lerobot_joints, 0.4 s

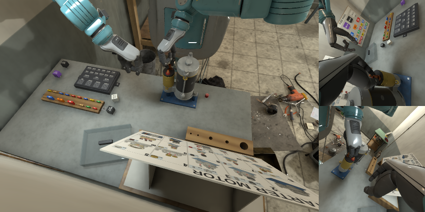R joints 111 44 -95 95 121 -62 -37, 495 -124 262, 0 0 -100, 11 99 0, 10, tips 15 29 124, 16 64 125, 6 44 74. L joints 114 12 -100 130 58 -82 82, 373 -17 203, 15 20 -97, -80 61 0, 0, tips 16 -36 124, 16 -59 125, 6 -44 70. Torso joints 289. Base. Camera 847 83 668, -49 -16 -85, -26 97 -4
{"right_j1.pos": 110.9, "right_j2.pos": 43.7, "right_j3.pos": -95.1, "right_j4.pos": 95.1, "right_j5.pos": 121.1, "right_j6.pos": -62.4, "right_j7.pos": -37.4, "right_grip.pos": 10, "right_thumb_x.pos": 15.0, "right_thumb_y.pos": 29.3, "right_thumb_z.pos": 124.5, "right_index_x.pos": 15.5, "right_index_y.pos": 64.4, "right_index_z.pos": 125.5, "right_middle_x.pos": 6.2, "right_middle_y.pos": 43.8, "right_middle_z.pos": 74.1, "left_j1.pos": 113.9, "left_j2.pos": 11.8, "left_j3.pos": -100.4, "left_j4.pos": 130.0, "left_j5.pos": 58.2, "left_j6.pos": -82.4, "left_j7.pos": 81.9, "left_grip.pos": 0, "left_thumb_x.pos": 16.0, "left_thumb_y.pos": -36.2, "left_thumb_z.pos": 124.0, "left_index_x.pos": 15.8, "left_index_y.pos": -58.8, "left_index_z.pos": 124.5, "left_middle_x.pos": 6.1, "left_middle_y.pos": -43.9, "left_middle_z.pos": 69.7, "t1.pos": 289.5, "forward.pos": 0.0, "left.pos": 0.0, "turn_left.pos": 0.0}

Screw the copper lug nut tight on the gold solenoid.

{"right_j1.pos": 110.9, "right_j2.pos": 43.8, "right_j3.pos": -95.1, "right_j4.pos": 95.2, "right_j5.pos": 121.1, "right_j6.pos": -62.4, "right_j7.pos": -37.4, "right_grip.pos": 10, "right_thumb_x.pos": 14.8, "right_thumb_y.pos": 29.5, "right_thumb_z.pos": 124.8, "right_index_x.pos": 15.4, "right_index_y.pos": 64.2, "right_index_z.pos": 125.4, "right_middle_x.pos": 6.2, "right_middle_y.pos": 44.0, "right_middle_z.pos": 74.0, "left_j1.pos": 113.1, "left_j2.pos": 21.0, "left_j3.pos": -99.4, "left_j4.pos": 125.7, "left_j5.pos": 70.9, "left_j6.pos": -60.8, "left_j7.pos": 39.0, "left_grip.pos": 0, "left_thumb_x.pos": 15.4, "left_thumb_y.pos": -36.2, "left_thumb_z.pos": 124.0, "left_index_x.pos": 15.8, "left_index_y.pos": -57.9, "left_index_z.pos": 124.6, "left_middle_x.pos": 6.1, "left_middle_y.pos": -44.0, "left_middle_z.pos": 69.2, "t1.pos": 289.5, "forward.pos": 0.0, "left.pos": 0.0, "turn_left.pos": 0.0}
